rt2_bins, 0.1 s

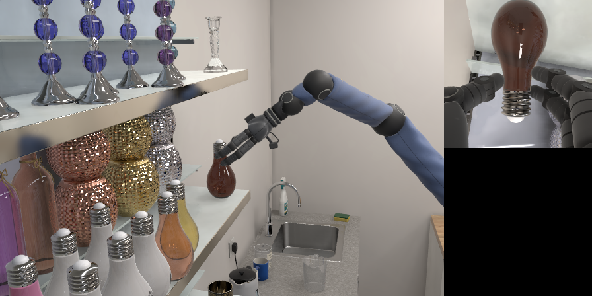R 936 -4 141, 77 21 -60, -26 97 0, 36, tips 0 -31 176, 15 28 178, -15 27 178. Camera 514 1317 480, 30 -93 -22, -95 -30 -4

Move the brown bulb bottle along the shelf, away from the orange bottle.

0 128 128 127 129 123 128 219 128 128 128 128 128 128 128 128 128
